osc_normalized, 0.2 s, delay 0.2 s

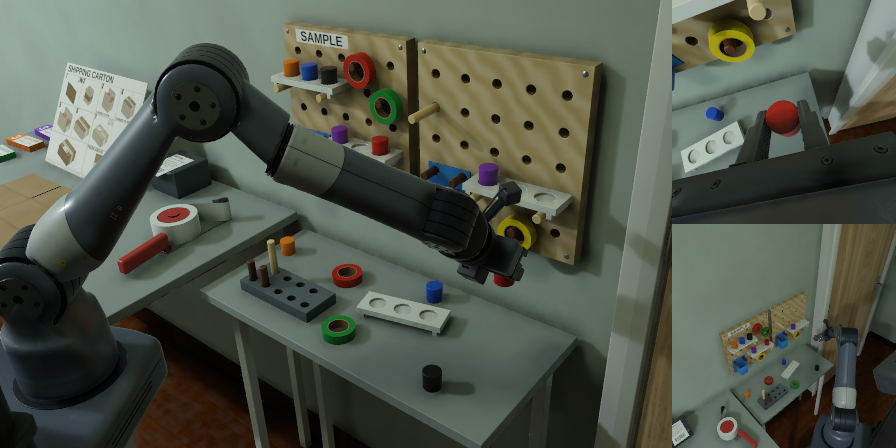R 278 -632 213, 61 -37 -71, -52 -86 0, 31. Camera -618 -588 793, 85 20 -48, 19 -98 -8

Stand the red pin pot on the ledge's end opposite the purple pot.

[0.132, -0.074, 0.246, -0.008, 0.000, -0.013, 0.99]
